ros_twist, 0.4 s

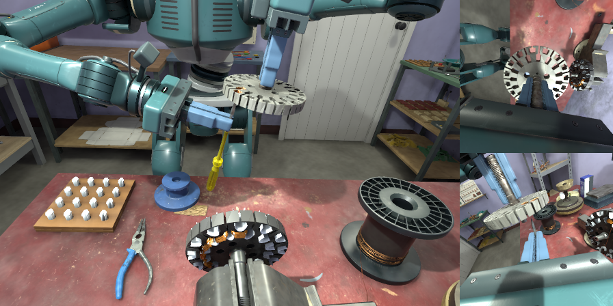R 448 79 245, 8 97 -25, 98 -11 -15, 3. L 434 143 320, -1 -13 -99, 100 -4 -1, 17. Base. Camera 844 77 432, -85 3 -53, 0 100 4

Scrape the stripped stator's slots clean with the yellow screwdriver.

right_twist: {linear: {x: 0.000, y: 0.003, z: 0.000}, angular: {x: 0.00, y: -0.01, z: 0.00}}
right_gripper: {position: 0.000}
left_twist: {linear: {x: 0.001, y: 0.002, z: 0.000}, angular: {x: -0.01, y: 0.00, z: -0.03}}
left_gripper: {position: 0.000}
cmd_vel: {linear: {x: 0.000, y: 0.000}, angular: {z: 0.000}}
